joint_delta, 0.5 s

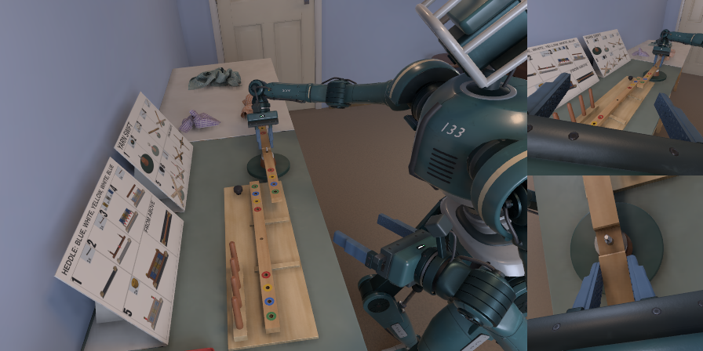R joints 54 57 -34 39 -93 104 -114, 462 -527 74, -1 52 -86, 100 1 0, 32. L joints -6 29 36 142 -76 71 -43, 337 208 308, 54 -84 -7, -82 -51 -25, 110. Torso joints 379. Base. Camera 519 696 786, -3 -82 -57, -99 9 -8

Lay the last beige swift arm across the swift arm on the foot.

R494504503508503496500516 B500500500
